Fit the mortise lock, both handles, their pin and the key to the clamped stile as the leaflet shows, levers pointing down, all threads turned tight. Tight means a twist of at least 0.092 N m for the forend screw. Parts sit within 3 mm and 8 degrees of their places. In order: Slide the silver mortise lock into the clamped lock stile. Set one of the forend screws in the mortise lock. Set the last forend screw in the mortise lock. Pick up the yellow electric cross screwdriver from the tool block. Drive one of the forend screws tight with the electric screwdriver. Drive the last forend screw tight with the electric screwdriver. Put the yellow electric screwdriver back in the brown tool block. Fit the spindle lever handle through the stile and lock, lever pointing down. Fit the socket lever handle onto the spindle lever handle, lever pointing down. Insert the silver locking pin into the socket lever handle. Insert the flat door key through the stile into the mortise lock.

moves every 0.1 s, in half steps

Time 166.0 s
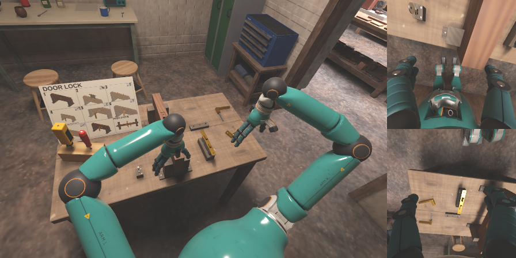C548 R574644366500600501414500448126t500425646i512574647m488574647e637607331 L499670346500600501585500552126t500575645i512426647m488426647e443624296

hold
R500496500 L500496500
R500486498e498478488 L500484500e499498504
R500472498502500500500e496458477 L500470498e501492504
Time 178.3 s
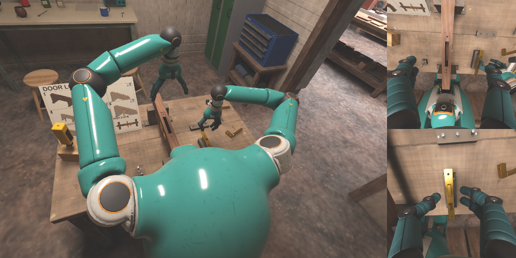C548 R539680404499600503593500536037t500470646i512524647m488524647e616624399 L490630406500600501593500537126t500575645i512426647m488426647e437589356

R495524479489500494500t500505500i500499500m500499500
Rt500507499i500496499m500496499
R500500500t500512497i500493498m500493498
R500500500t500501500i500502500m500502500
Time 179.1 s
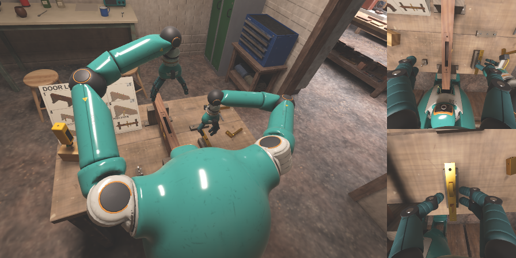C548 R539686402500600500593500536029t500477645i512523646m488523646e614628400 L490630406500600501593500537126t500575645i512426647m488426647e437589356

R499532497
R500528500502500501500
R500526500
R500514500
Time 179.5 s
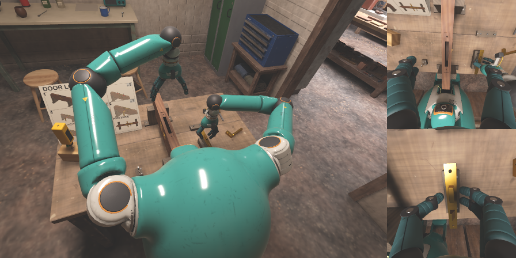C548 R539692402500600501593500536029t500476645i512523646m488523646e614631400 L490630406500600501593500537126t500575645i512426647m488426647e437589356

hold
hold
Rt500504500i500496500m500496500
Ri500495500m500495500
Rt500504500
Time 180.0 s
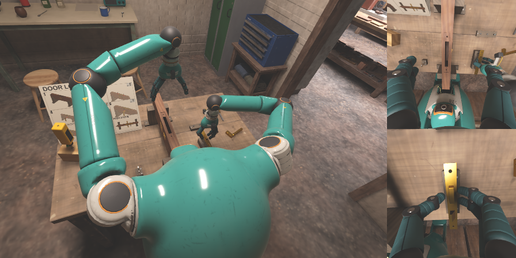C548 R539692402500600501593500536024t500479645i512520646m488520646e614632400 L490630406500600501593500537126t500575645i512426647m488426647e437589356

Rt500504500i500495500m500495500
Rt500504500i500495500m500495500
Rt500504500i500495500m500495500
Rt500504500i500495500m500495500
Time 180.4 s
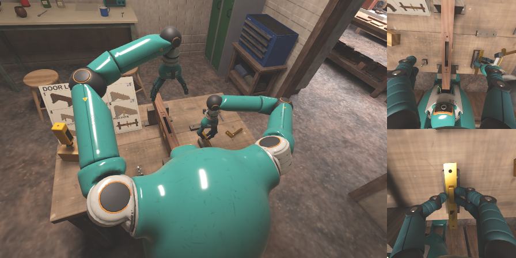C548 R539692402500600501593500536013t500484645i512514647m488514647e614632400 L490630406500600501593500537126t500575645i512426647m488426647e437589356

Rt500504500i500495500m500495500
Rt500504500i500495500m500495500
Rt500499500i500495500m500495500
R500502500t500504499i500497499m500497499
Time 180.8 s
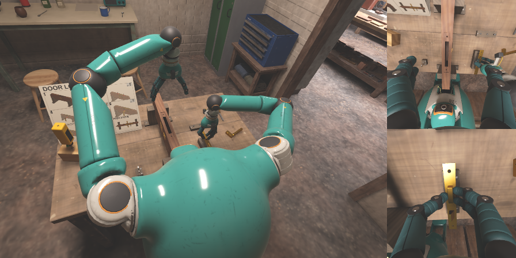C548 R539692402500600501593500536008t500485646i512510647m488510647e614631400 L490630406500600501593500537126t500575645i512426647m488426647e437589356

Rt500514494i500491496m500491496
Rt500523488i500485492m500485492
Rt500524487i500482491m500482491
R498498499i500480490m500480490
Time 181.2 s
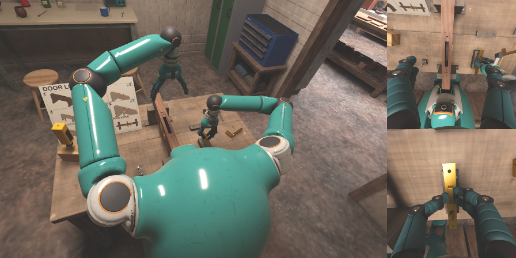C548 R539692402500600501593499536006t500488645i512511647m488511647e614631400 L490630406500600501593500537126t500575645i512426647m488426647e437589356

R498488499
R498474499499498502500
R498460499e501472503
R496454499
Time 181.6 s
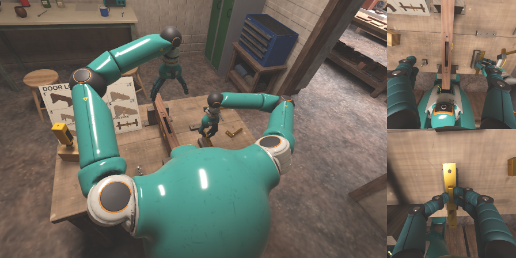C548 R539687402501600501593499537006t500488645i512511647m488511647e614629400 L490630406500600501593500537126t500575645i512426647m488426647e437589356

R496452500
R496454500
R499470502
R500488500
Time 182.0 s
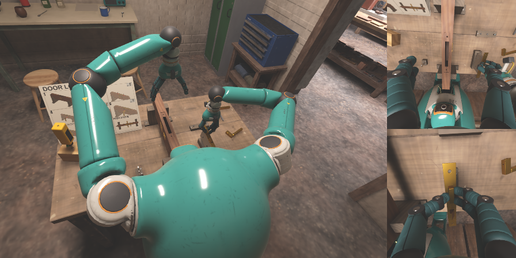C548 R539680402500600501593500537005t500489644i512511647m488510647e614624401 L490630406500600501593500537126t500575645i512426647m488426647e437589356

R500494500
hold
R498494499500498500500 L500498500t500496500i500504500m500504500
R493486497500482500500t500521489 L500484500501506496500t500488500i500512500m500512500
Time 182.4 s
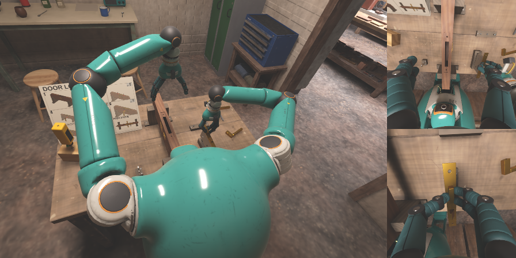C548 R539679402500600501593500538005t500489644i512511647m488510647e614624401 L490630406500600501593500537126t500574646i512427647m488427647e437589356

R484474496499464502500 L498468499505512491500t500488500i500512500m500512500
R478462496499450502500 L496450499507520488500t500490500i500511500m500511500
R474458495501442503500 L497438497508526484500t500493500i500511500m500511500
R472454494501438503500 L490430492512530481500t500495500i500511500m500511500
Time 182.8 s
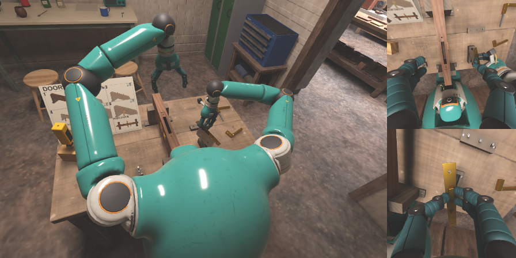C548 R534671401498600502571500571005t500489644i512511647m488510647e611622402 L490618406511599505597488520098t500559646i512444647m488444647e434587354

R472454494501438503500 L482432485514534480500t500495500i500511500m500511500
R472454494501438503500 L466446472517538479500t500494500i500511500m500511500
R472454494501438503500 L451468460519538479500t500492500i500511500m500511500
R475454493501438503500 L445498454520534480500t500491500i500511500m500511500
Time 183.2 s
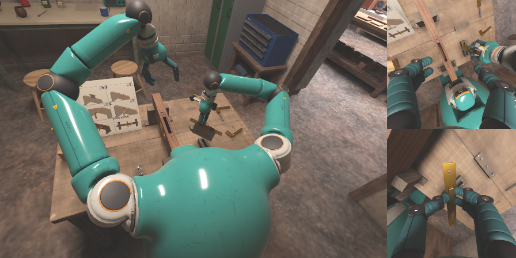C548 R528662399496600502531499595005t500489644i512511647m488510647e605618405 L483608399529595513596473491077t500552646i512458647m488458647e421588347

R473454492503436503500t500520490i500479489m500480490 L447522454522534481500t500491500i500512500m500512500
R472454494504436501500 L458548465526534482500t500491500i500512500m500512500
R474454495504436501500 L472566477528532483500t500491500i500512500m500512500
R474454496504438501500e473472505 L484576485529528485500t500491500i500511500m500511500
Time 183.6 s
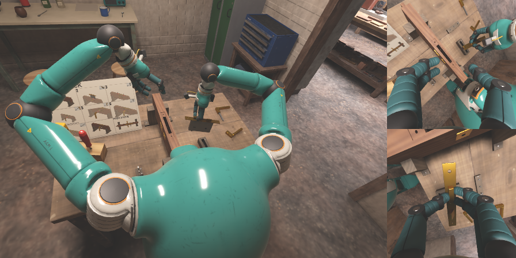C548 R523652398494600502484497599005t500489644i512511647m488510647e599615407 L475619393545586523586466462052t500541646i512471647m488471647e403602334

R474454495504438501500e478454502 L493578491528526487500t500489500i500506500m500506500
R472454494506438502500e478458502 L498578495528524489500t500488500i500504500m500504500
R472458494506438502500e473478505 L499582497526522488500
R471462493506438502500e471474502 L498578499526522486500t500494498i500506498m500506498
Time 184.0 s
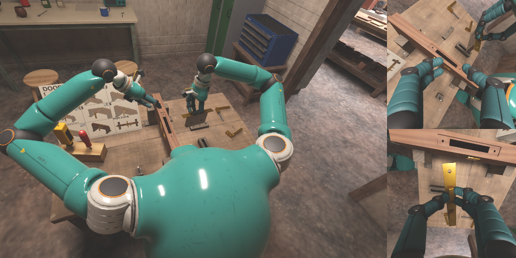C548 R517643397492600503441493581005t500489644i512511647m488510647e593608407 L474636392556576532575469441034t500528646i512477647m488477647e395618324

R467472492506438502500e472468500 L498580499528524487500t500496500i500501500m500501500
R462482492506438502500e467480503 L498582499528524489500t500494498i500504499m500504499
R459488491508438501500 L498580499528522489500t500489497i500506498m500506498
R457496490508438501500 L500580500528522487500t500499500i500498500m500498500
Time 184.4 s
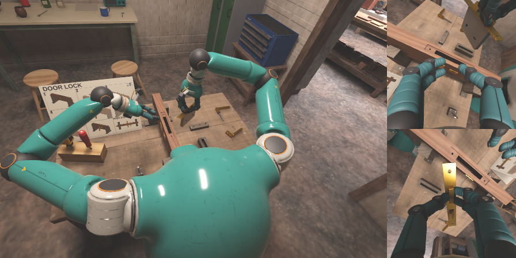C548 R508640395490599503411490545005t500489644i512511647m488510647e586604408 L474653392568564535560478423020t500520644i512482645m488482645e392635314

R455502489508438501500 L500578500528522487500
R453506489508438501500 L498580499528522489500
R453508489510438502500 L498578499528522489500e516570468
R453508489507438503500 L499574502525522490500
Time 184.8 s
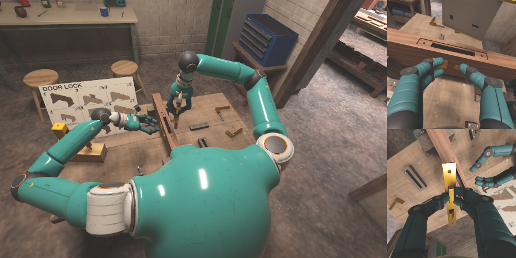C548 R498642392488599504401488500005t500489644i512511647m488510647e576606409 L474670392579550535545490411029t500524645i512477646m488477646e395652306

R453508489507440503500 L499566502524520492500
R459508491508448501500 L500552500520514493500
R469504492506460500500 L498536499513510494500
R484500496504478501500 L498518499
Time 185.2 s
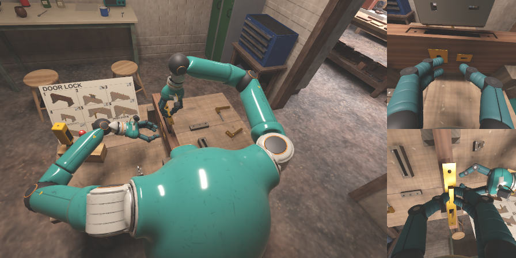C548 R490643390487599503407489465005t500489644i512511647m488510647e568608408 L474680392585542532536499407029t500524645i512477646m488477646e399663303

R496498499
L502500501502500501500
hold
L500500500500500500500
R501500498
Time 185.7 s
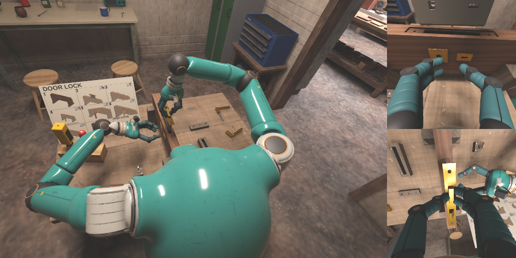C548 R490644390486599504407488464005t500489644i512511647m488510647e567608408 L474680393585542533536500407029t500524645i512477646m488477646e400663303

R502506494504498501500
R505514493508496501500
R504516495
R503516497
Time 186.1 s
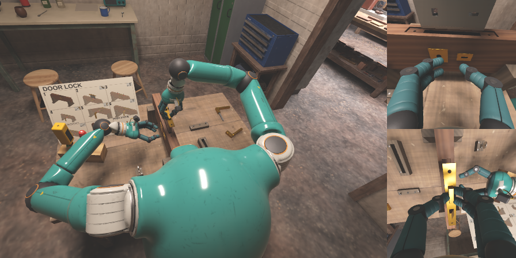C548 R491646389485599507408489462005t500489645i512511647m488510647e568610408 L474680393585542533536500407029t500524645i512477646m488477646e400663303

R503518499502500501500
R500520500
R500528500
R500538500
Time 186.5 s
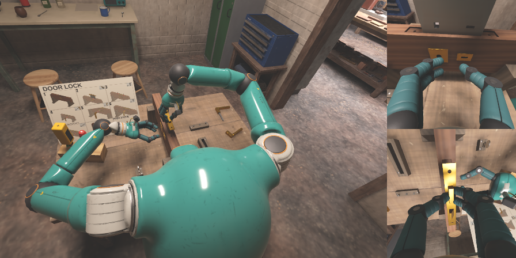C548 R491651389485599507408489462005t500489645i512511647m488510647e569613409 L474680393585542533536500407029t500524645i512477646m488477646e400663303

R502544501
R500544500
R500538500
R502528501
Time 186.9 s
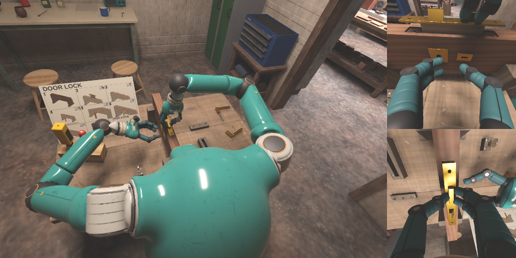C548 R491661389485599507408489462005t500489645i512511647m488510647e569618409 L474680393585542533536500407029t500524645i512477646m488477646e400663303

R502520501
R500514500
R500508500
hold
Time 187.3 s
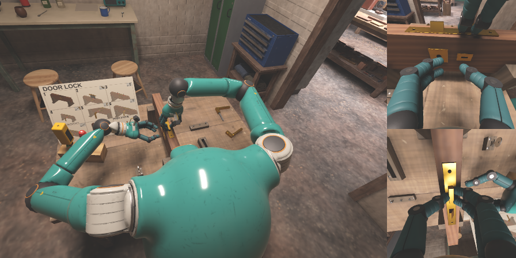C548 R491664389485599507408488462005t500489645i512511647m488510647e570620409 L474680393585542533536500407029t500524645i512477646m488477646e400663303

Rt500520491i500478489
hold
R502502501t500515494i500483492m500485493
Rt500505498i500494498m500495498
Rt500499500i500501500m500501500
Rt500497500i500502500m500502500
Rt500496500i500504500m500502500
Rt500494500i500504499m500503499
Rt500486501i500512499m500511499
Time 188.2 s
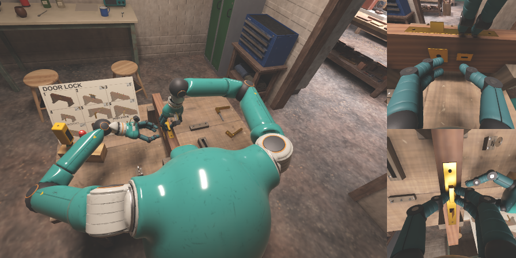C548 R491664389485599507408489462010t500487644i512514647m488513647e570620409 L474681392585542533536500407029t500524645i512477646m488477646e400663303

Rt500484502i500509500
Rt500484502m500507500
Rt500486502 L500500500
Rt500498501
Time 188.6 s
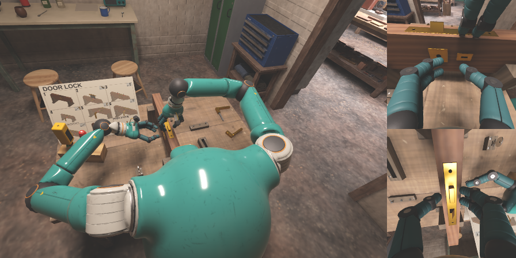C548 R491665389485599507408489462035t500470645i512523647m488522646e570621409 L474681392585542532536500407029t500524645i512477646m488477646e400663303

Rt500505500
R500494500
R502476505498502499500t500504500
R507460511498508499500e506470502
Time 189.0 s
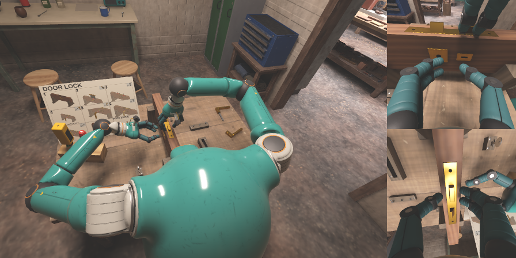C548 R491664389485599507408489462031t500474646i512523647m488523646e570619409 L474680392585542533536500407029t500524645i512477646m488477646e400663303

R519468524498518499500
R528486534496524499500
R520496527496516500500
R507500509498506499500
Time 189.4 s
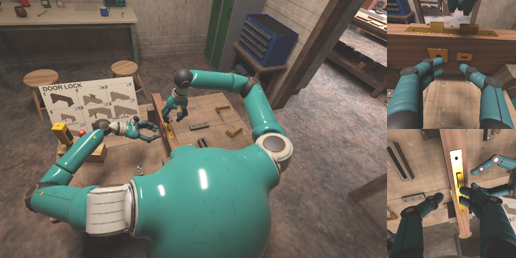C548 R495658395486599506404488475030t500476646i512523647m488523646e575616410 L474680392585542533536500407029t500524645i512477646m488477646e400663303

R500500500
hold
Rm500501500
Rt500493502i500507502m500508502
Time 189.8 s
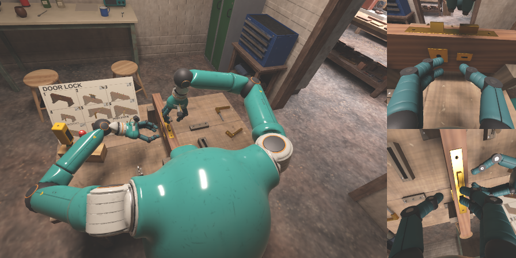C548 R495658395487599507404489476031t500475646i512523647m488523647e575616410 L474680392585542533536500407029t500524645i512477646m488477646e400663303

Rt500476505i500524505m500524505
Rt500462503i500535503m500535503
Rt500458498i500542498m500542498
Rt500474496i500530495m500530495
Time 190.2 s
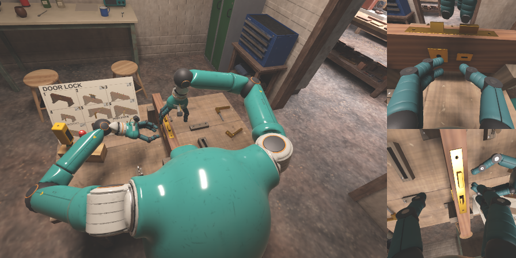C548 R495658395487599507404489476113t500434649i512564650m488564650e575616410 L474680392585542533536500407029t500524645i512477646m488477646e400663303

Rt500484495
Rm500506498
hold
R503500503500502500500t500504500i500496500m500496500
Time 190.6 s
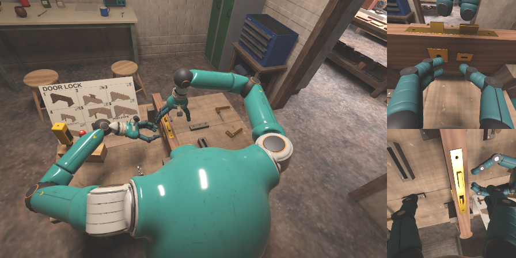C548 R495658395487599507404489476126t500424645i512573647m488574647e575616410 L474680392585542533536500407029t500524645i512477646m488477646e400663303

R514500518498512499500t500513500i500488500m500488500
R528500534496524500500i500488500m500489500
R536500546496530500500t500510499i500489499m500490499
R540502552494534498500t500507500i500489500m500489500
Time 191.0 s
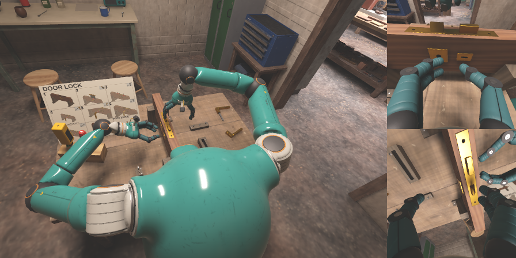C548 R501658403488599506401488494103t500439645i512558647m488559647e580616410 L474680392585542533536500407029t500524645i512477646m488477646e400663303

R540506552494536498500t500506500i500489500m500489500
R539512551494538498500t500505500i500488500m500488500
R536522546496538499500t500506500i500488497m500489498
R535532543497540497500t500507500i500488492m500489493
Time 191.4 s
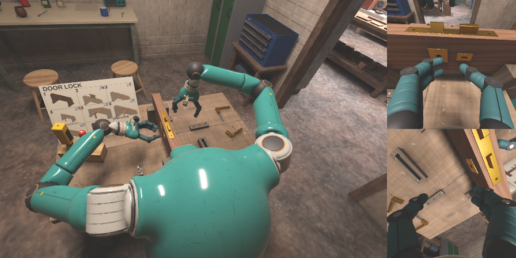C548 R509662413491599505403490522081t500446646i512543645m488545646e588618409 L474680392585542533536500407029t500524645i512477646m488477646e400663303

R532542540497540497500t500509500i500487486m500487488
R528548534497538497500t500509498i500489487m500488486
R525552531497536497500t500509494i500490491m500489490
R522554527496536499500t500509491i500490497m500490496
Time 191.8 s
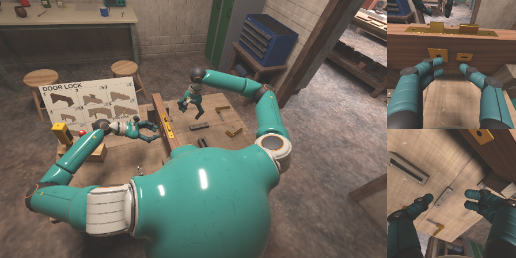C548 R514671420494600504412492546057t500456644i512530631m488531632e592622408 L474680392585542533536500407029t500524645i512477646m488477646e400663303

R522556526496536499500t500510488i500489500m500490499
R521558525497536497500t500511489i500488500m500488500
R519558524499534497500t500509493i500495500m500492500
R519558524499534497500t500507497i500494500m500494500
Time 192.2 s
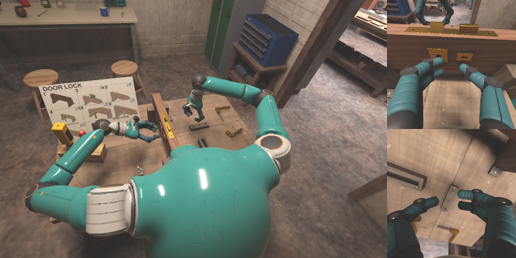C548 R518683426496600503427495568032t500469630i512518631m488518631e594628407 L474680392585542533536500407029t500524645i512477646m488477646e400663303

R521556525497534497500t500506500m500496500e506520496
R521558523497536497500t500505500i500497500e504520495
R519556522499534497500t500508500
R519556522499534497500
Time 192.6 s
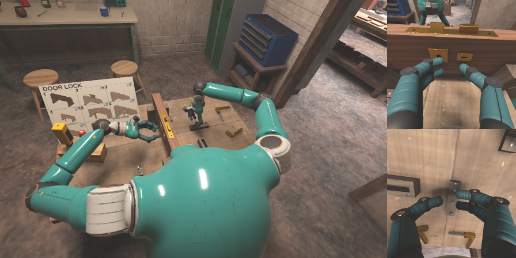C548 R523697432499600501450498586020t500478630i512515631m488515631e595633406 L474680392585542533536500407029t500524645i512477646m488477646e400663303

R518552522499532497500t500506500
R516544519498526499500t500505500
R508524512500514500500t500501499i500498499m500498499
R503508503t500502500i500500499m500500499
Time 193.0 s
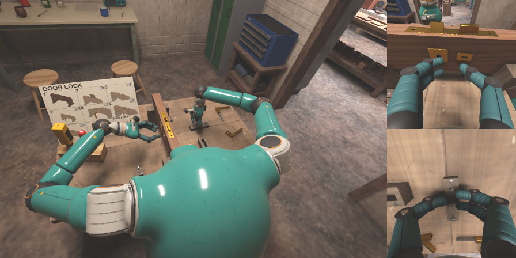C548 R525704435499600500464500593014t500483629i512514631m488514631e595638405 L474680392585542533536500407029t500524645i512477646m488477646e400663303

hold
R500500500500500500500t500502500m500501500
R500502500
R496514499
R493526497
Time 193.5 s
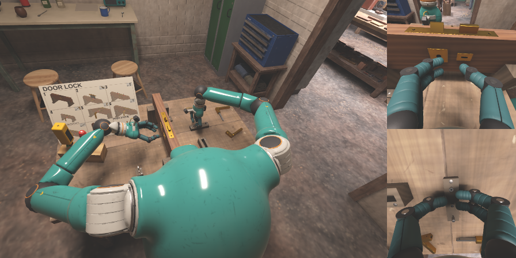C548 R525705435499600500464499593013t500484630i512515630m488514630e595639405 L474680392585542533536500407029t500524645i512477646m488477646e400663303

R494526498
R498518499
R500514500
R500514500
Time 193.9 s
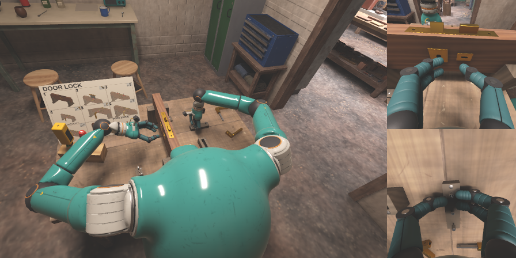C548 R524710435499600500464500593013t500484629i512515630m488514630e593641405 L474680392585542533536500407029t500524645i512477646m488477646e400663303

R500510500
hold
hold
Rt500505500i500496500m500496500
hold
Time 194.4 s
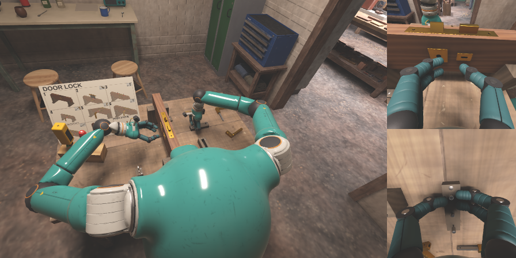C548 R524711435499600500464499593011t500486629i512514630m488514630e593642405 L474680392585542533536500407029t500524645i512477646m488477646e400663303

Ri500496500m500496500
Rt500503501i500496501m500496501
Rt500503501i500496501m500496501
Rt500498500i500501500m500496500
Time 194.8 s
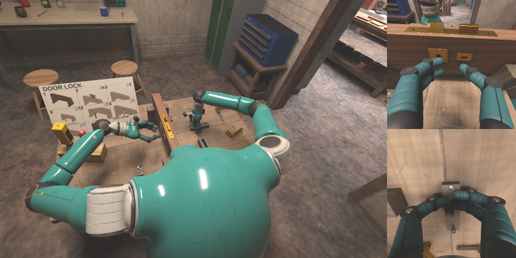C548 R524711435499600500464499593002t500490630i512510631m488509631e593642405 L474680392585542533536500407029t500524645i512477646m488477646e400663303

Rt500499500i500499500m500498500
Rt500501499i500498499m500499499
R500498500t500503499
R500492500m500501500
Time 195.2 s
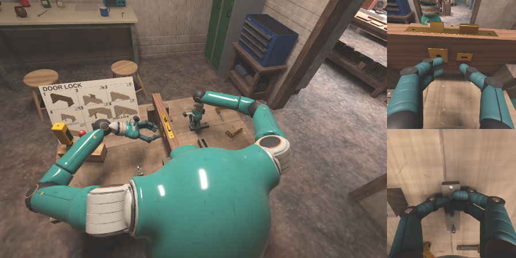C548 R524711435499600500464500593001t500490629i512510630m488507630e593642405 L474681392585542533536500407029t500524645i512477646m488477646e400663303

R500484500m500500499
R500480500i500497499
R500478500m500499500
R500472500
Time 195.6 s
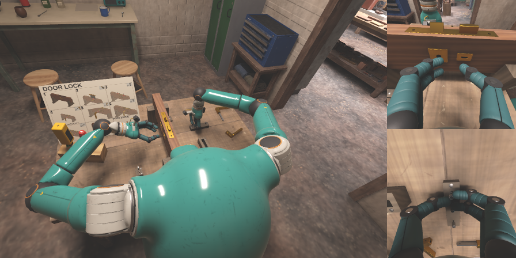C548 R524707435499600500464499593001t500491629i512510631m488507629e594640405 L474680392585542533536500407029t500524645i512477646m488477646e400663303

R500474500
R500486500
hold
hold
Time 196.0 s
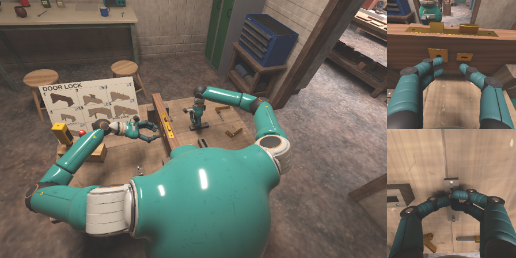C548 R525703434499600500464499593000t500491629i512510631m488506630e594638405 L474680392585542533536500407029t500524645i512477646m488477646e400663303

R487476495498484499500
R474452490498468499500
R464432487500456500500e476460512
R460422483499446502500
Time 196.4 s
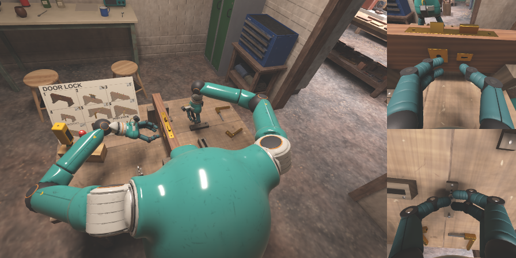C548 R520695433500600500446500584000t500491629i512510631m488506630e591633407 L474680392585542533536500407029t500524645i512477646m488477646e400663303

R457416484499444502500
R455418483500442500500
R455418483500442500500
R454420480498442499500
